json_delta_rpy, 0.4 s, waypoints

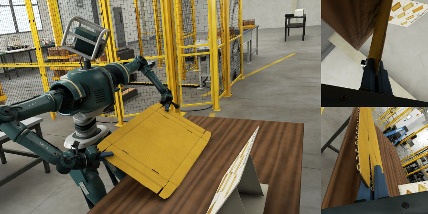R 319 -299 152, 36 91 -21, 48 1 88, 3. L 327 306 152, 38 -90 -21, 47 -1 88, 3. Base. Camera 1063 -1251 730, -42 85 -30, 90 42 -9

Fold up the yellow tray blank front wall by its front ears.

{"right": {"position": {"x": 42.2, "y": 0.2, "z": 94.4}, "rotation": {"roll": 1.7, "pitch": 27.9, "yaw": -1.9}, "grip": 0.01}, "left": {"position": {"x": 40.4, "y": -1.4, "z": 96.0}, "rotation": {"roll": -2.4, "pitch": 27.4, "yaw": 1.0}, "grip": 0.00}, "base": {"forward": 0.1, "left": 0.0, "turn_left": 0.0}}
